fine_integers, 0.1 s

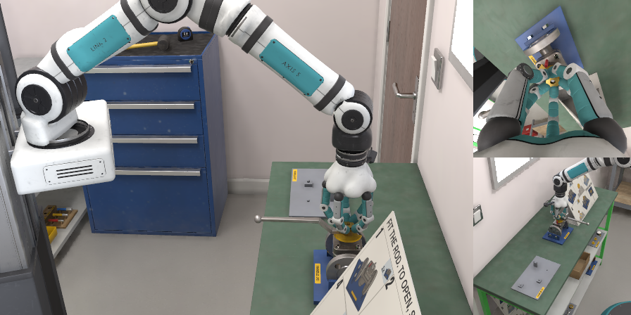R 621 -289 995, -1 1 -100, -25 -97 0, 17, tips 0 -17 145, 10 -15 144, 14 10 144, -6 14 144, -14 2 143. Camera 198 -1186 1640, 19 88 -44, 97 -24 -5
62145,-28921,99479,-31115,3970,95,1686,0,-1674,14457,969,-1488,14409,1438,1038,14438,-560,1372,14374,-1423,194,14335

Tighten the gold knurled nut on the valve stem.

62283,-28911,99674,-31067,4396,75,1514,100,526,12957,-1063,2051,11828,-1963,-662,11738,-130,-2141,11749,1877,-1606,12035
